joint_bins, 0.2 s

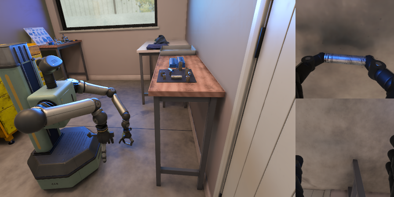R joints 137 56 -133 124 -75 20 61, 435 -313 436, 0 0 -100, 0 100 0, 126, tips 0 -75 145, 23 74 147, 0 74 147, -23 74 147. L joints 68 25 -113 76 -55 -12 -67, 495 168 47, 0 1 -100, 88 -48 -1, 54, tips 0 37 145, 23 -87 141, 0 -35 146, -23 -85 142. Torso joints 144. Base. Camera 675 -1043 1128, 3 90 -44, 100 -6 -5

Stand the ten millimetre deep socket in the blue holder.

128 128 128 128 128 128 128 255 128 128 128 128 128 128 128 128 128 128 128 128 141 139 134 156 112 125 142 79 128 128 128 128 128 128 128 128 128 128 131 129 128 128 128 128
